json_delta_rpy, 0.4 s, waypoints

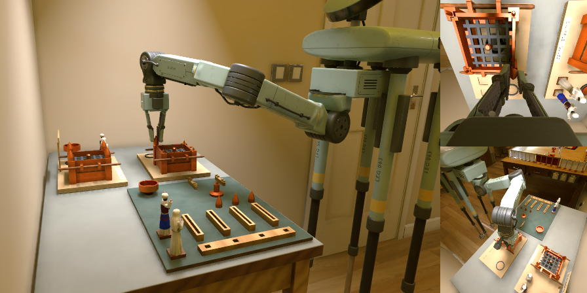R 711 -287 118, -1 0 -100, 100 -3 -1, 14. Base. Camera 1008 834 383, -42 -87 -25, -90 43 3

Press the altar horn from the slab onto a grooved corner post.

{"arm": {"position": {"x": -0.4, "y": -0.2, "z": -15.3}, "grip": 0.06}}
